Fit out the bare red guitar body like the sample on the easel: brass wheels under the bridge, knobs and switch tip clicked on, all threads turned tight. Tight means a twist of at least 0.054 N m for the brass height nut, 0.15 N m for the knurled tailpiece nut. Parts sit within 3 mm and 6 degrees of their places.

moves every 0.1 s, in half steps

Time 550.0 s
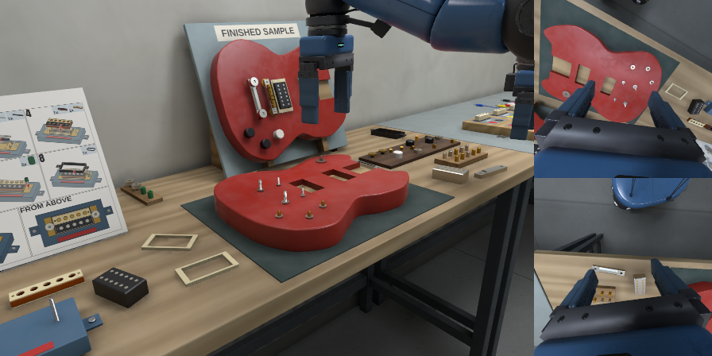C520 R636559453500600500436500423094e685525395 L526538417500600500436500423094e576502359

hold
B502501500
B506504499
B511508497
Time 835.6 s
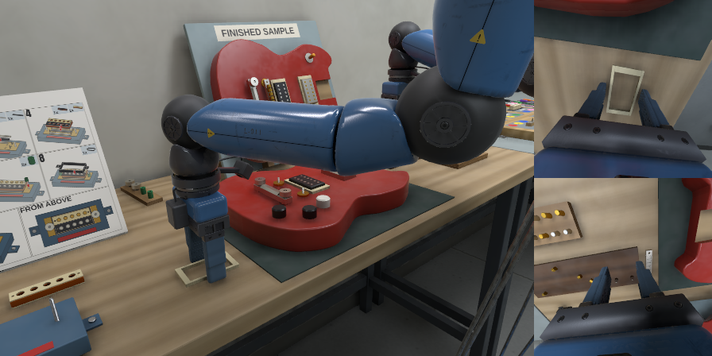C520 R584567496500600500419500441045e626524430 L474588380500600500555500416058e545524345

L500500500500500500485
hold
hold
hold
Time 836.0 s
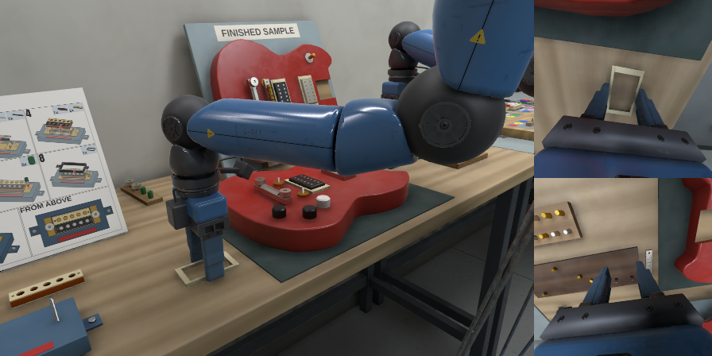C520 R584567496500600500419500441045e626524430 L473589381500600500555500416047e545524345

hold
hold
L500484500500502500500
L500468500500508500500
L503448501500520500500
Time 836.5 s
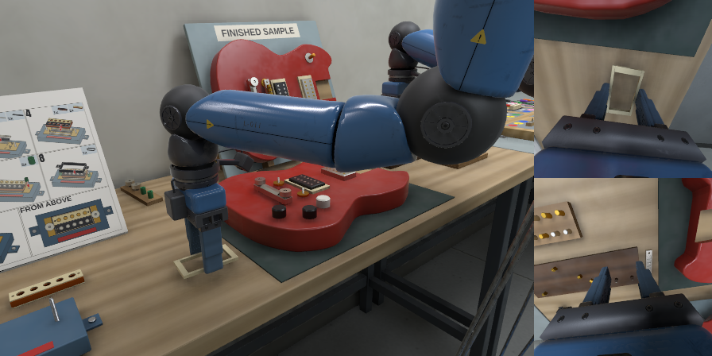C520 R584567496500600500419500441045e626524430 L473584381500600500551500414047e545524345

L507432507502532499500
L524426525502538499500
L542430546500540500500
L559454564500540500500
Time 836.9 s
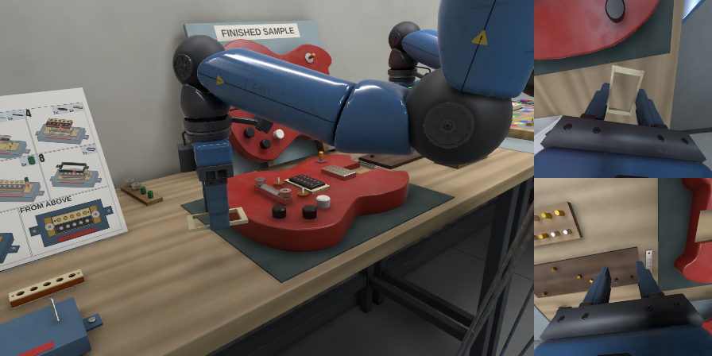C520 R584567496500600500419500441045e626524430 L480568388499600500524500403047e547524346

L568480575499538498500
L571496580499538498500
L572500582502540499500
L572502582502540499500
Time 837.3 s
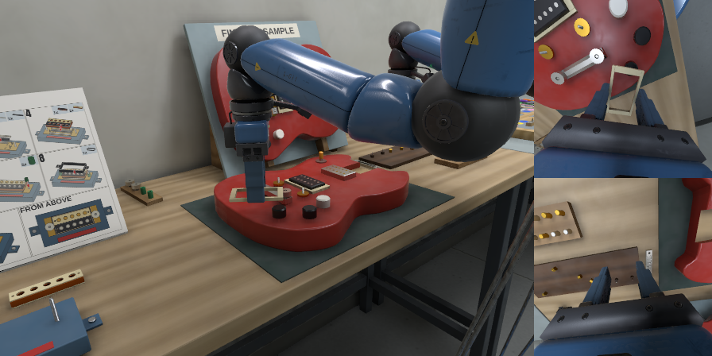C520 R584567496500600500419500441045e626524430 L496567405500600500494500400047e550524348

L574502581502538499500
L574500581502538499500
L572500582500540500500
L571500583500540500500
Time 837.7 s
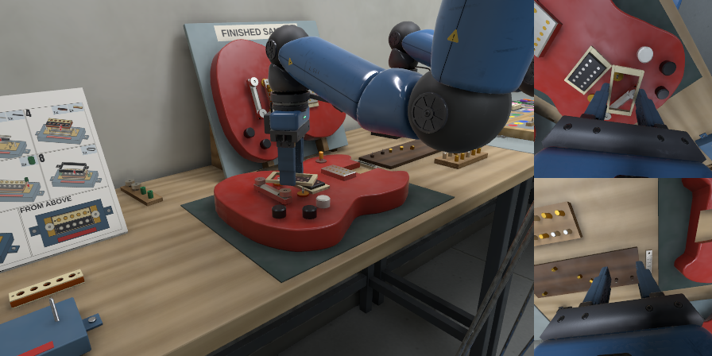C520 R584567496500600500419500441045e626524430 L512567423500600499465499406047e551523354

L572502582502538499500
L571500580502538499500
L571500580502538499500
L569500577501538497500
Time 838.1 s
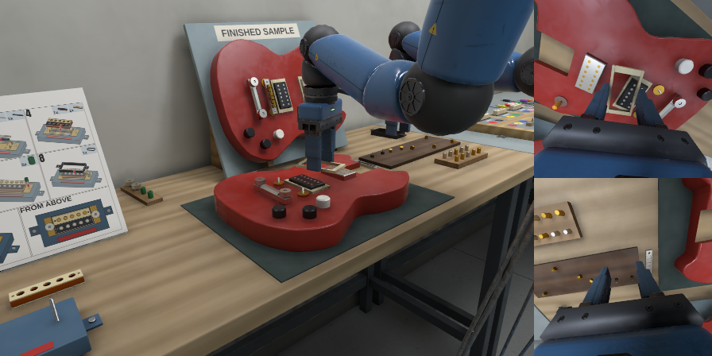C520 R584567496500600500419500441045e626524430 L528568440500600500439500421047e552521364

L564500568499538498500
L544498550500536500500
L527498530502532499500
L514500515502522499500
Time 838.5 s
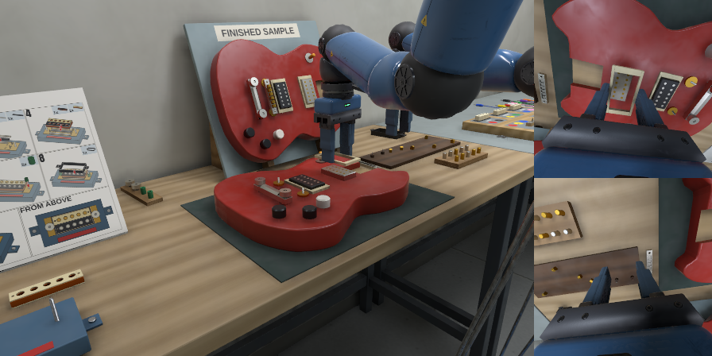C520 R584567496500600500419500441045e626524430 L536567450500600499422500437047e553518372

L507500507500510500500
L502500503500504500500
hold
hold
hold
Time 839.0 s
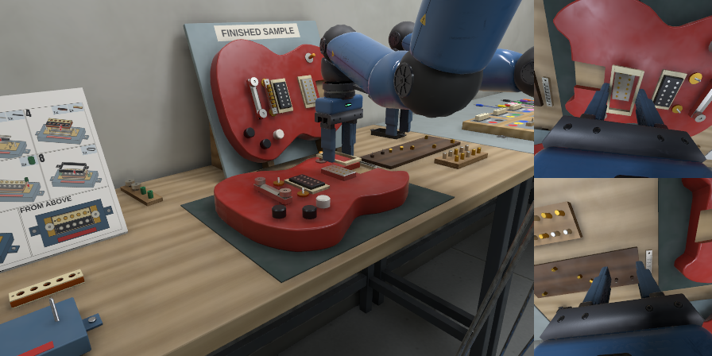C520 R584567496500600500419500441045e626524430 L537568451500600500419500441047e553518373

hold
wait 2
L501516497
L501532497
L500534500
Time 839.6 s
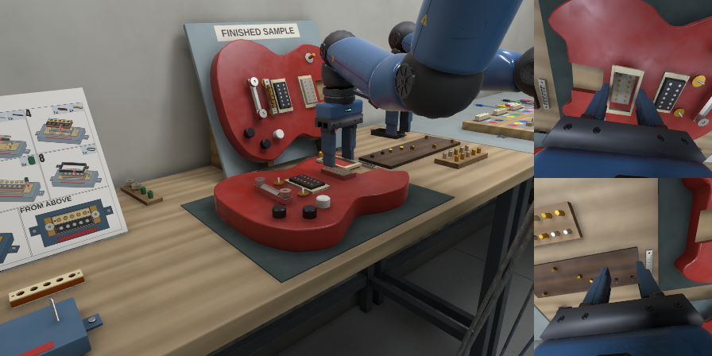C520 R584567496500600500419500441045e626524430 L537571450500600499419500441047e553518373

L500526500
L500520500
L500516500
L500510500
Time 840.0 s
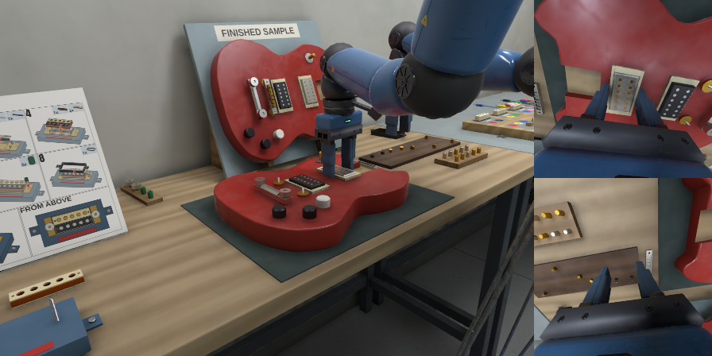C520 R584567496500600500419500441045e626524430 L537576450500600500419500441047e553518372

L500504500
L500502500
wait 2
L500500500500500500510
L500500500500500500508
hold
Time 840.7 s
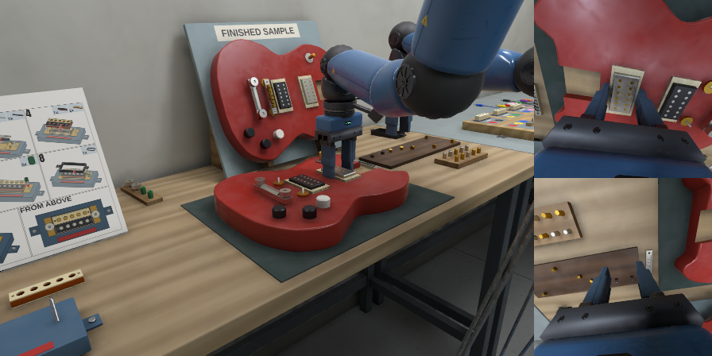C520 R584567496500600500419500441045e626524430 L537577450500600500419500441047e553518372

hold
hold
hold
hold
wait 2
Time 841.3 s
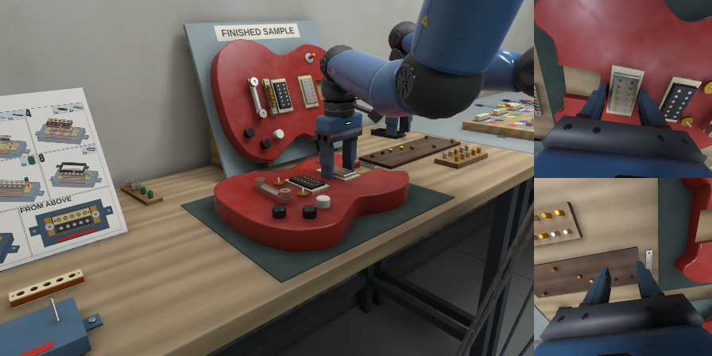C520 R584567496500600500419500441045e626524430 L537577450500600500419500441055e553518372

hold
R483500499500502500477 L502486499
R464500500500504500500 L501472497
R440504499500504500500 L496458491
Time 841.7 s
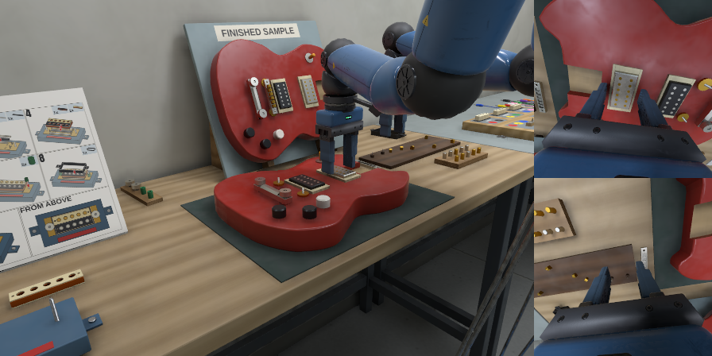C520 R578567496500600500418500443045e624523431 L537573450500600500419500441055e553518372

R423514500500504500500 L490454478
R429536501500504500500 L481468453
R448556501501504502500 L471486430
R473550499501504502500 L466494415
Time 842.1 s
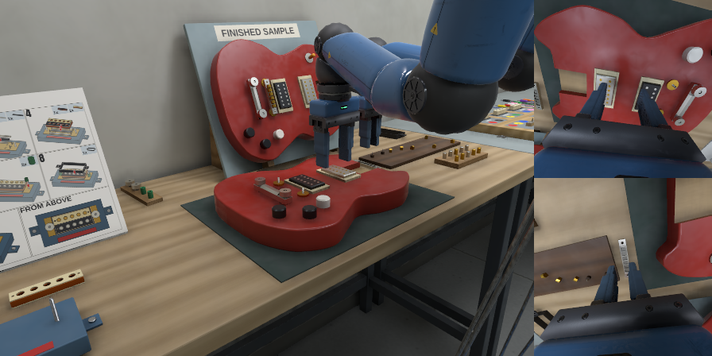C520 R565574496500600500417500445022e618521436 L533567441500600500419500441055e554521364

R492532498 L465498406
R499518498501502502500 L464500401
R502510499 L462500401
L461500404
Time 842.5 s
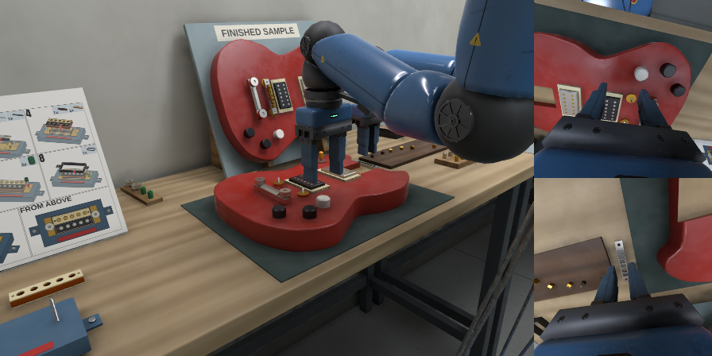C520 R564579496500600500416500446022e617521436 L524566417500600500419500441055e556525348

R500502500 L461502404
L461502404
L463500403
L463500403
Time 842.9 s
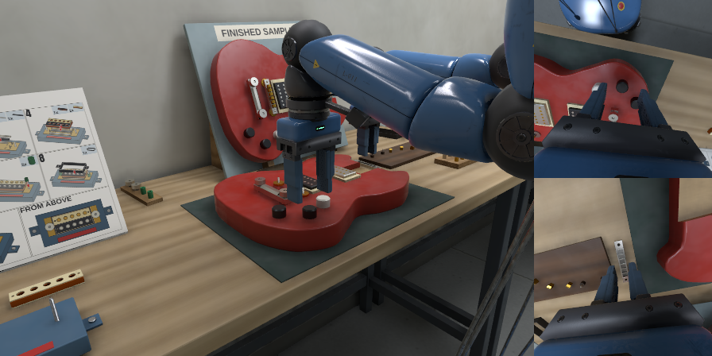C520 R564580496500600500416500446022e617521436 L515567396500600500419501441055e562525335

L461500404
L461500404
L461502404
L461502408
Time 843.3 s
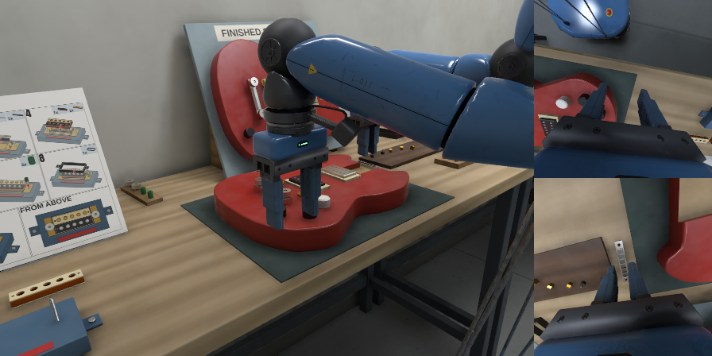C520 R564580496500600500416500446022e617521436 L507567375500600501419501441055e570525330

L465500418
L475500440
L485500462
L491500479
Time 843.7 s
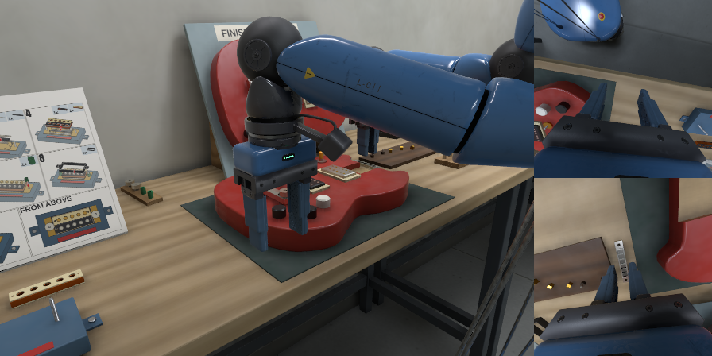C520 R564580496500600501416500446022e617521436 L502567363500600500419500441055e574524332

L495500492
L498500497
L499500498
hold
hold
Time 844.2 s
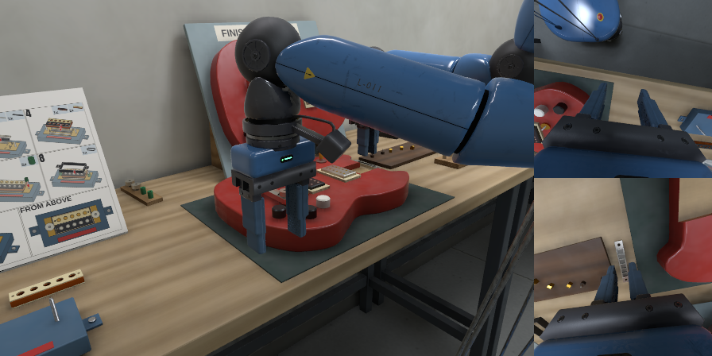C520 R564580496500600501416500446022e617521436 L502567362500600500419500441055e574524332

R500516500
R500532500
R500536500
R500530500
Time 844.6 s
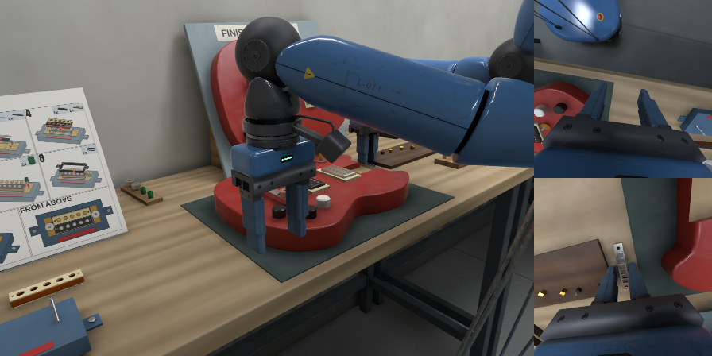C520 R564586496500600500416500446022e617521436 L502567362500600500419500441055e574524332

R500520500
R500510500 L500500500
hold
hold
R500500500500500500487
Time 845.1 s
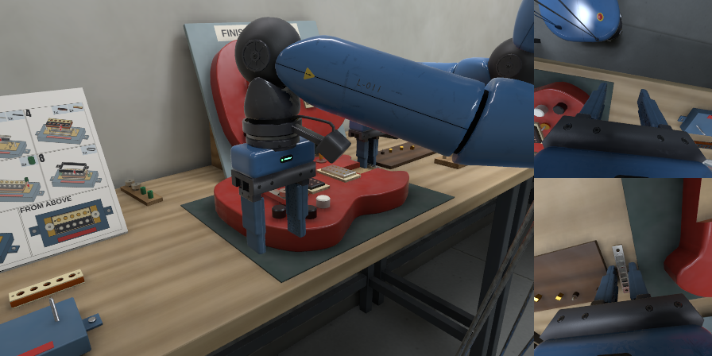C520 R564588496500600500416500446022e617521436 L502567362500600500419500441055e574524332

hold
hold
R500498500
hold
hold
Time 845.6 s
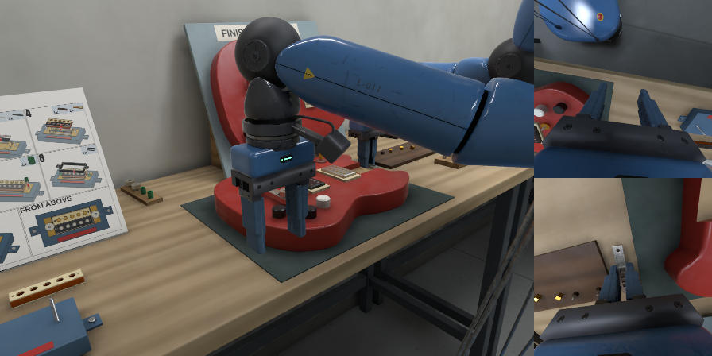C520 R564588496500600500416500446014e617521436 L502567362500600500419500441055e574524332

hold
hold
R500484500
R500468500
R498446497
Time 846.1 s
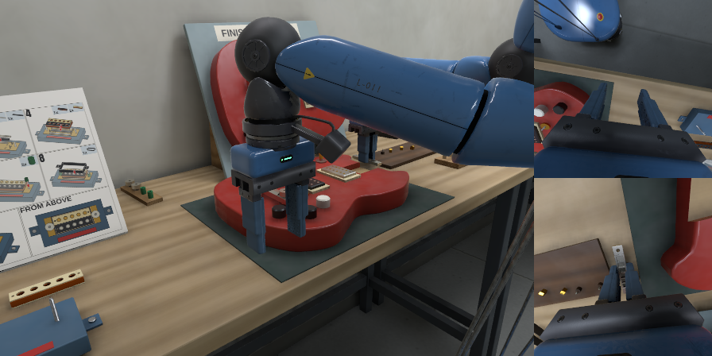C520 R564583496500600501416500446014e617521436 L502567362500600500419500441055e574524332

R493428490
R476424470499498498500
R459432448
R443456432500498500500
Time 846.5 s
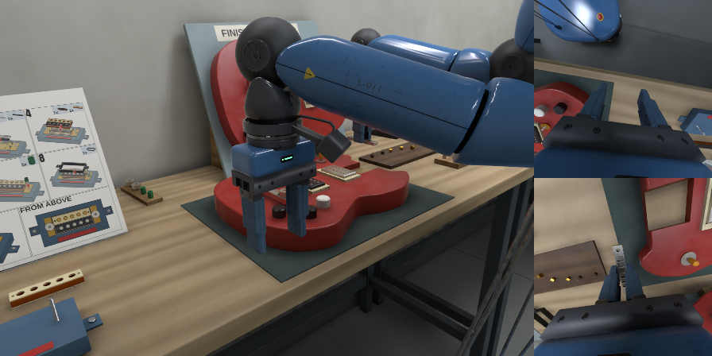C520 R557568488500600501416500445014e616521434 L502567362500600500419500441055e574524332

R433482420498498501500
R430496414498498501500
R430498414
R431500416500498500500
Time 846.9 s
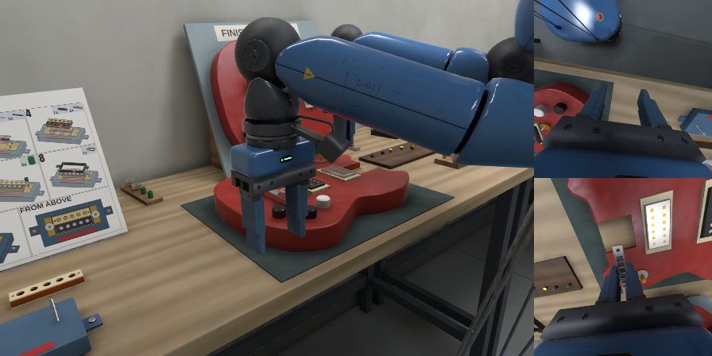C520 R542567470500600501417500444014e611521430 L502567362500600500419500441055e574524332

R430500414
R430500414498498501500
R430500414498498501500
R430498414
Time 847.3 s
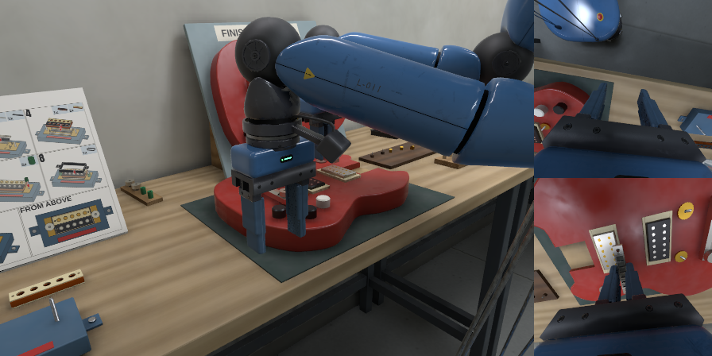C520 R526567451500600500418500443014e603518427 L502567362500600500419500441055e574524332

R431498416498498501500
R433500420
R440500427500498500500
R458498446
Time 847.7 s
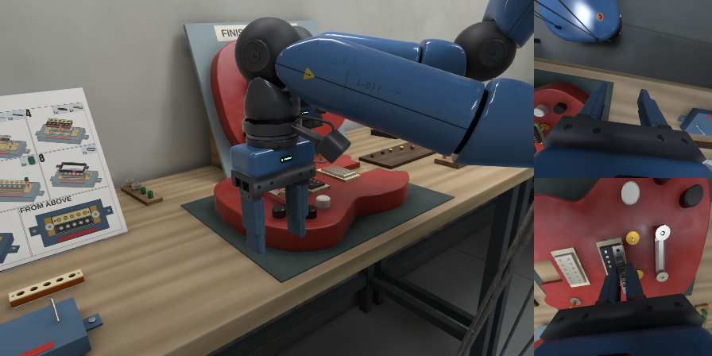C520 R512567434501600500419501442014e592514422 L502567362500600500419500441055e574524332

R474498467499498503500
R486498483
R493498493
hold
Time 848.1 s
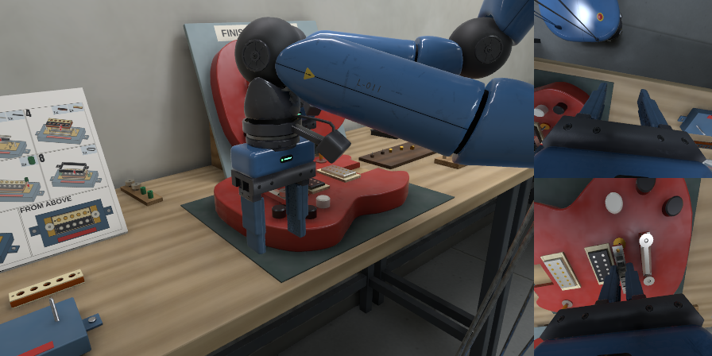C520 R509567430499600500419500441014e589512421 L502567362500600500419500441055e574524332

R500500500
hold
hold
hold
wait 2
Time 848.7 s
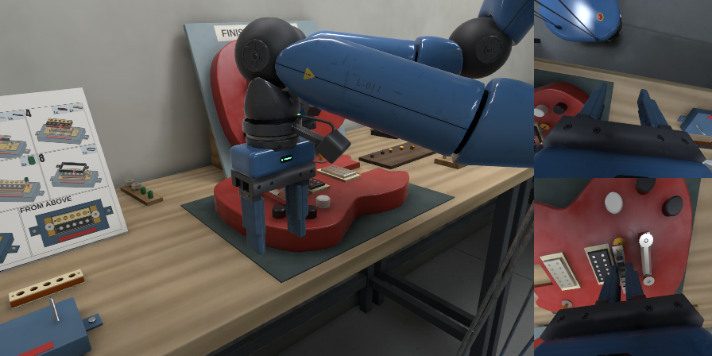C520 R509567430499600500419500441014e589512421 L502567362500600500419500441055e574524332

R500514500
R499526498
R500524500
R500518500
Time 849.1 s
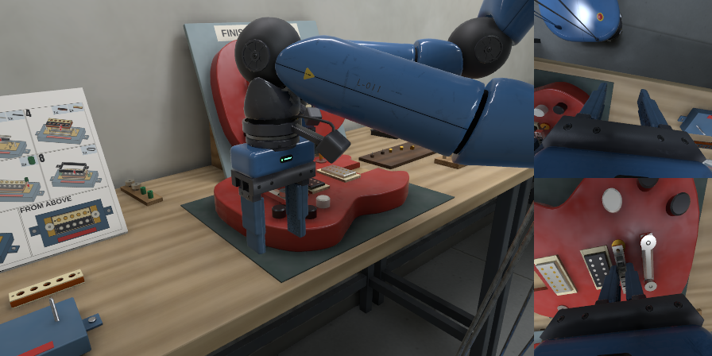C520 R509572430499600500419500441014e589512421 L502567362500600500419500441055e574524332

R500516500
R500514500
R502510499
R502506499
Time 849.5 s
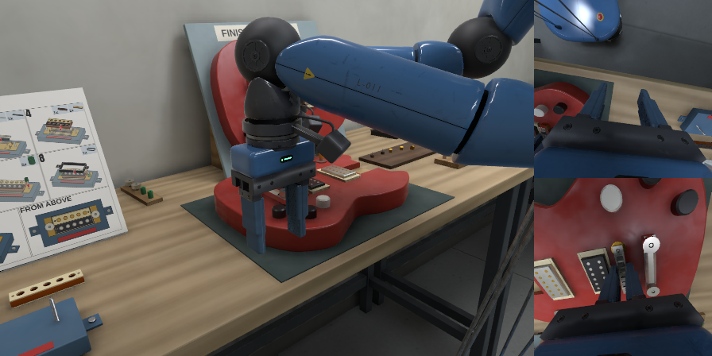C520 R509575430499600500419500441014e589512421 L502567362500600500419500441055e574524332

R500502500
hold
hold
R500500500500500500510
R500500500500500500506
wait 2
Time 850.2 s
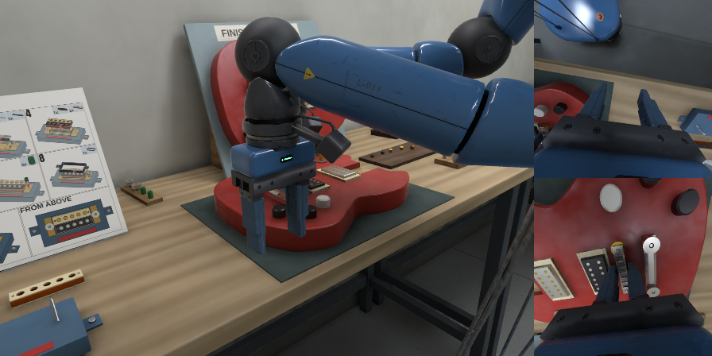C520 R509575430499600500419500441020e589512421 L502567362500600500419500441055e574524332

hold
hold
hold
hold
R500486500
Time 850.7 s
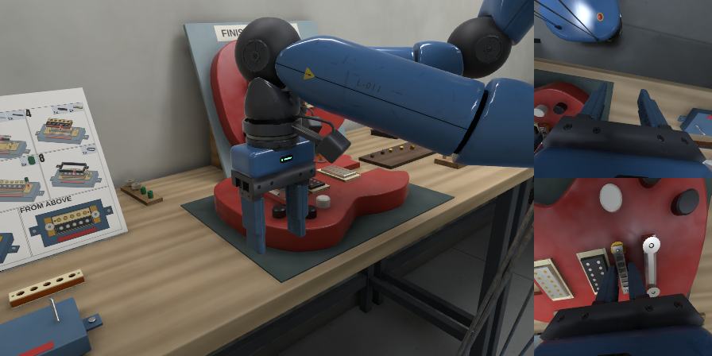C520 R509575430499600500419500441020e589512421 L502567362500600500419500441055e574524332

R501472502500498500500
R510466512500492500500
R525468527500488500497
R542480546500486500500
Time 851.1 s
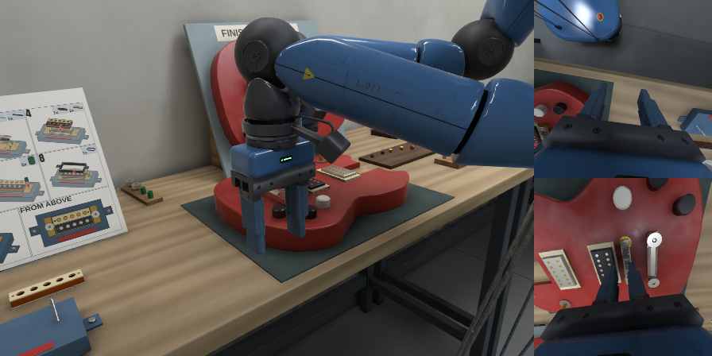C520 R512568433499600500422499437020e591513422 L502567362500600500419500441055e574524332

R555494562499484498500
R565500574499484498500
R569500579502484499500
R571500580502484499500
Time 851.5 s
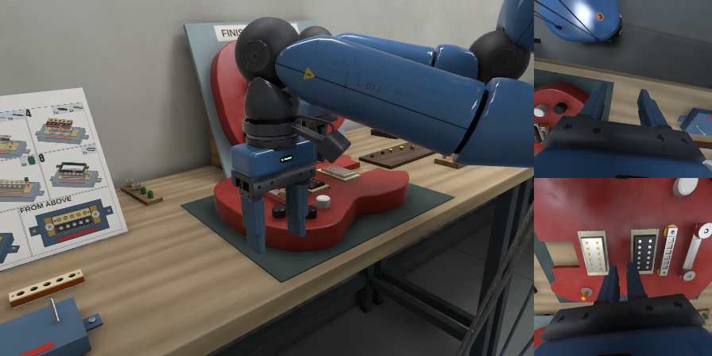C520 R523567446499600499429499429017e602518426 L502567362500600500419500441055e574524332

R571500580500486500500
R571500580500486500500
R570500581502484499500
R570500581502484499500
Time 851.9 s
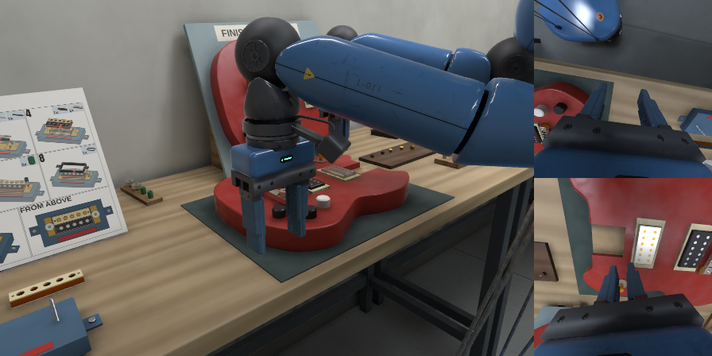C520 R541567466499600499439499420017e611521429 L502567362500600500419500441055e574524332

R571500580502486499500
R571500580502486499500
R570500581502484499500
R570500581500484500500
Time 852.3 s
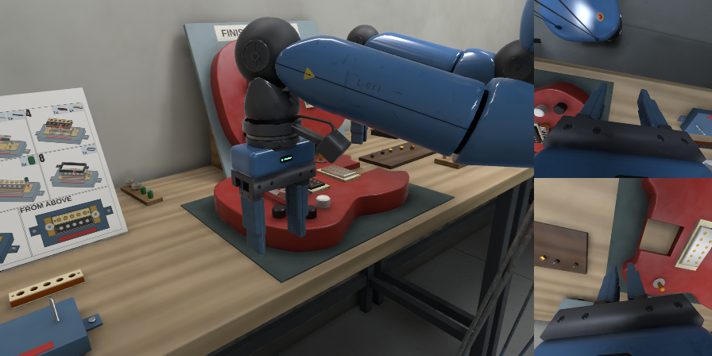C520 R557568484499600500449500414017e616522432 L502567362500600500419500441055e574524332

R570500581500484500500
R570500578502486499500
R570500581502486499500
R570498581502484499500
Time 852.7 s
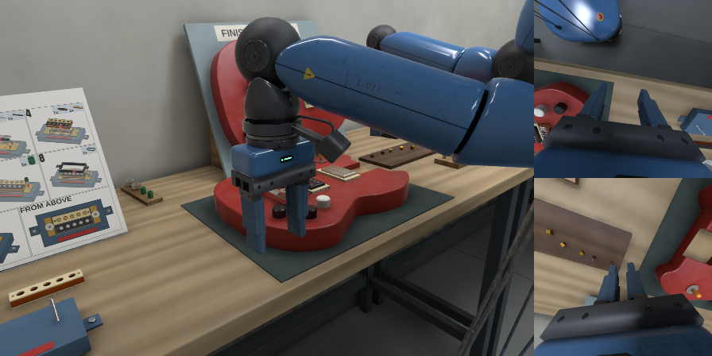C520 R572568502499600500459499409017e619521438 L502567362500600500419500441055e574524332

R566502576502484499500
R557522565502484499500
R544538553500486500500
R526540529500486500500
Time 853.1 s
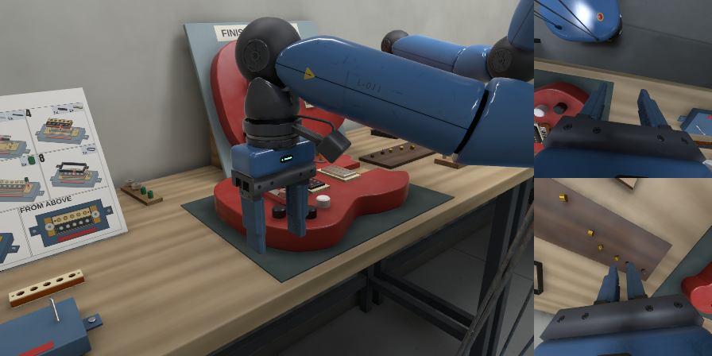C520 R585572517499600499471499404017e621519445 L502567362500600500419500441055e574524332

R509532511502488499500
R501520502502492499500
R499510498502496499500
hold
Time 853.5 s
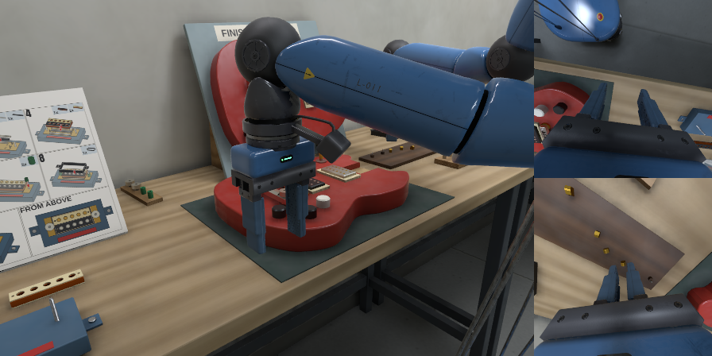C520 R586577518500600500477500403017e621519446 L502567362500600500419500441055e574524332

hold
hold
R500500500
hold
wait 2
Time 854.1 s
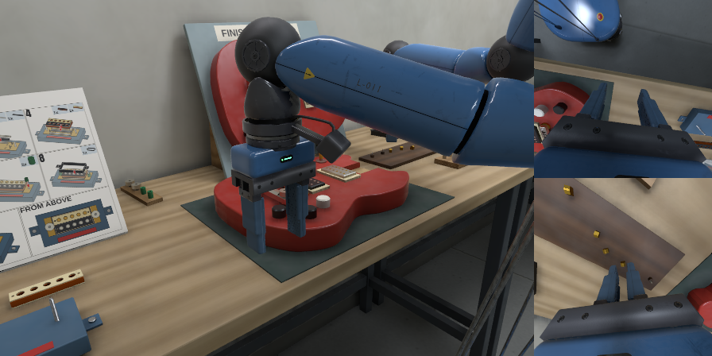C520 R586577518500600500477500403017e621519446 L502567362500600500419500441055e574524332

R500514500
R500530500
R500532500
R500526500
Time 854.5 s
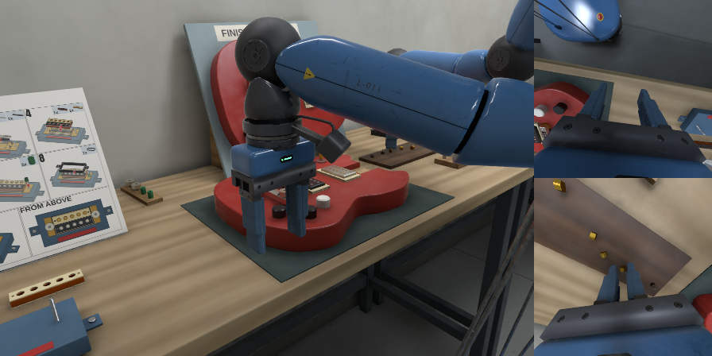C520 R586583518500600500477500403017e621519446 L502567362500600500419500441055e574524332

R500516500
R500508500
hold
hold
R500500500500500500489
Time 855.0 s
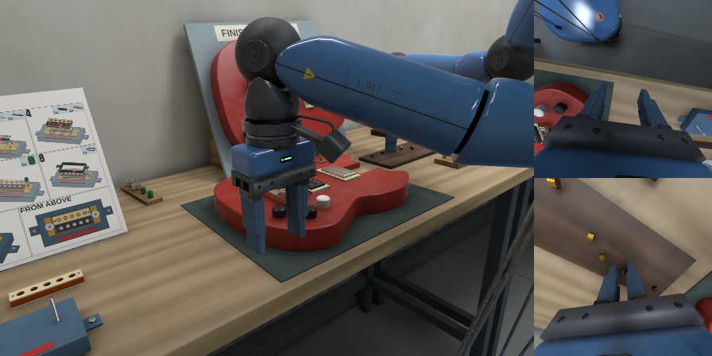C520 R586585518500600500477500403017e621519446 L502567362500600500419500441055e574524332

hold
hold
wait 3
R500498500500500500497
hold
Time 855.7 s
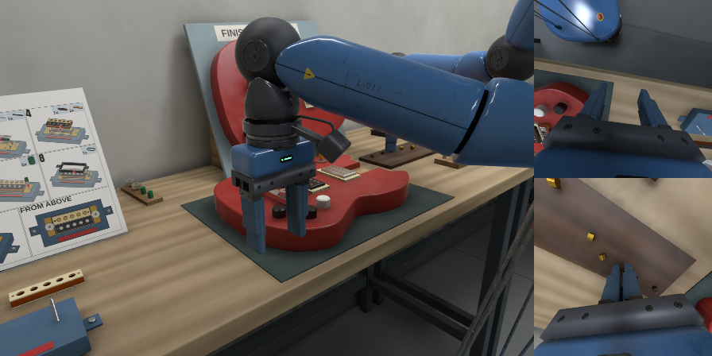C520 R586585518500600500477500403009e621519446 L502567362500600500419500441055e574524332

hold
hold
R500486500
R499470498500504500500
R497450495500508500500
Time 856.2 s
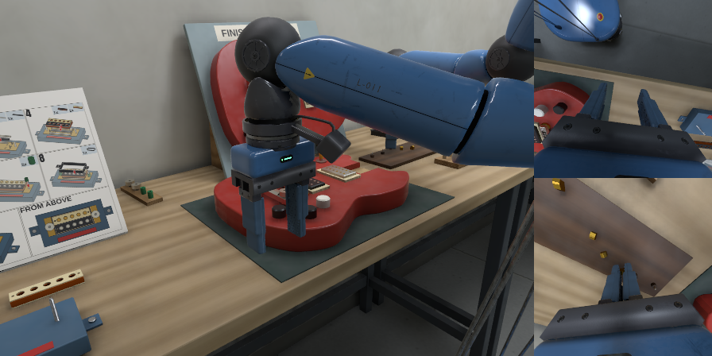C520 R586582518500600500476500403009e621519446 L502567362500600500419500441055e574524332

R492436488500512500500
R476432468500514500500
R457440445498516501500
R444462429498516501500
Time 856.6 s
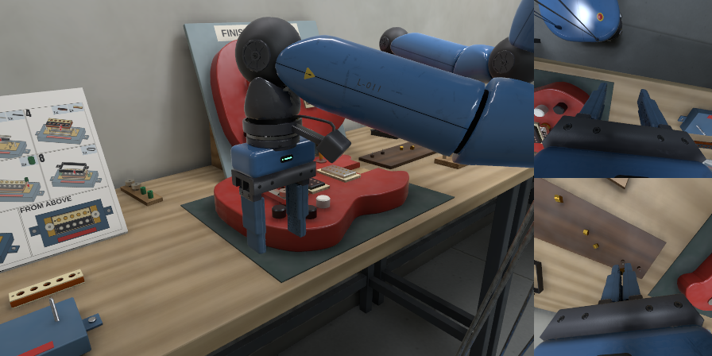C520 R581568511499600500466500406009e620520442 L502567362500600500419500441055e574524332

R437486419499514498500
R434498417499514498500
R434500417500516500500
R435500416498516501500
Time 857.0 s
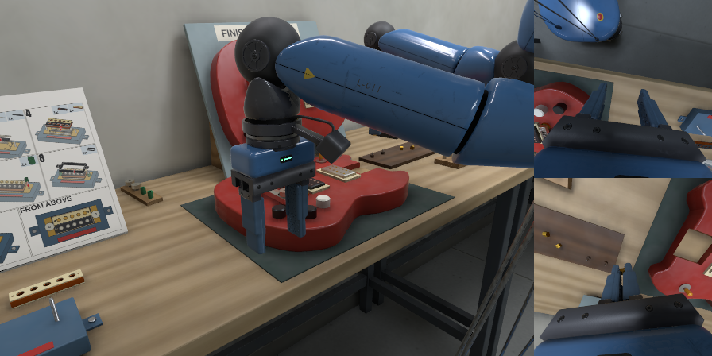C520 R567566493500600501455501411009e619522434 L502567362500600500419500441055e574524332

R435500416498514501500
R434500417498514501500
R434500417498516501500
R435500416500516500500
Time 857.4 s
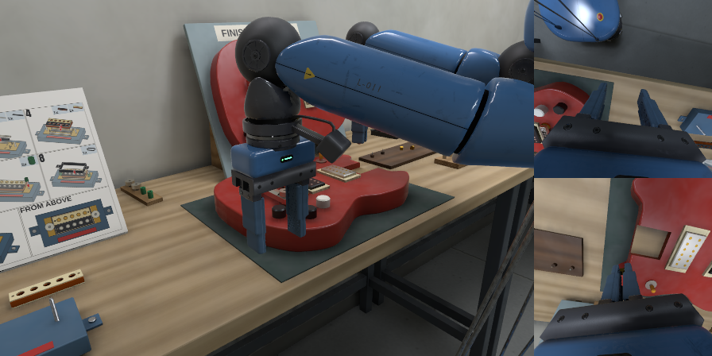C520 R552566475500600500445500417009e616522429 L502567362500600500419500441055e574524332

R434500417500514500500
R434500417498514501500
R435500418498516501500
R435500418498516501500
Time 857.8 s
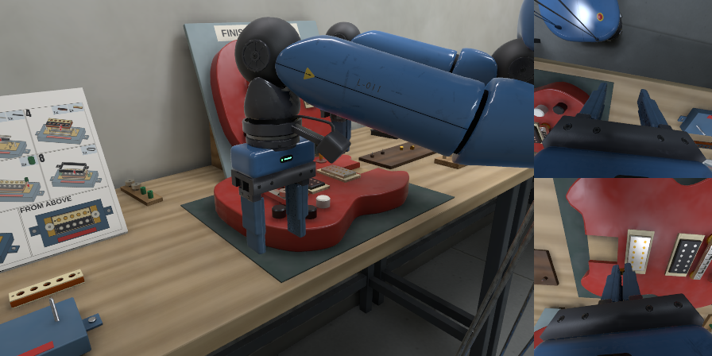C520 R538566456500600500436500423009e610521426 L502567362500600500419500441055e574524332

R434498417499514503500
R435498416501514502500
R434500417500516500500
R437500422498516501500
